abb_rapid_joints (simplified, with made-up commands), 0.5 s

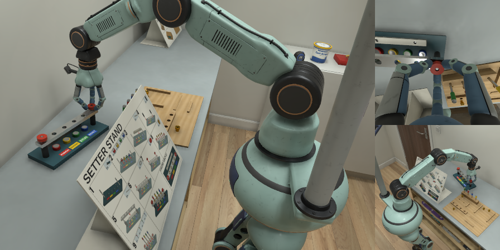R joints 14 58 61 1 57 118, 633 -158 101, 1 0 -100, -67 -74 0, 23, tips 0 -20 146, 16 9 146, -18 10 146. Torso joints 317. Base. Camera 172 728 688, 10 -83 -56, -98 -18 10
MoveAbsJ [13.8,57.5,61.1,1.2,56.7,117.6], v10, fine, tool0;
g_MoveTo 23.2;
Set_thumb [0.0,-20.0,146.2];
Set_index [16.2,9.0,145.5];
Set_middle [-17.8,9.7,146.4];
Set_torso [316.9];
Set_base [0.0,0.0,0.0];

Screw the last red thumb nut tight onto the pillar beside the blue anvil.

MoveAbsJ [13.7,57.3,61.5,1.0,56.7,168.1], v10, fine, tool0;
g_MoveTo 8.8;
Set_thumb [0.0,-11.8,142.9];
Set_index [4.1,8.1,140.5];
Set_middle [-6.0,0.5,140.5];
Set_base [0.1,0.0,0.0];
